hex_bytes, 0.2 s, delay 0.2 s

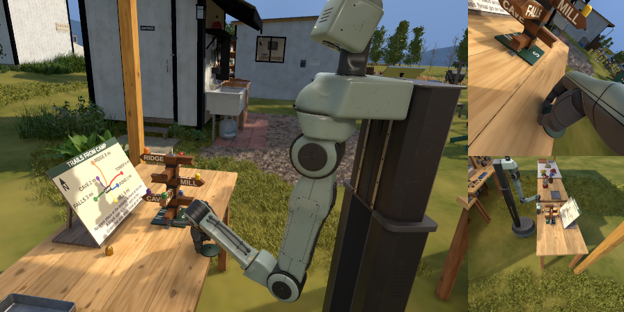R -102 720 977, 0 100 3, 13 -3 99, 9, tips 19 37 149, 21 77 150, 8 52 89, -14 49 80. Base. Camera 740, 2 33 94, 100 -5 0

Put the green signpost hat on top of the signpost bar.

7CD8037FD800800800E5B800800800800800800800800800800800800800800800
